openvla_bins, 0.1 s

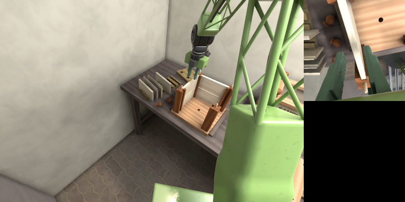R 234 -138 817, 0 70 72, 73 49 -47, 31. Base. Camera 723, 0 -70 -71

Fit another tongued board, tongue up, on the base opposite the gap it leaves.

128 128 128 128 128 128 76 128 128 128
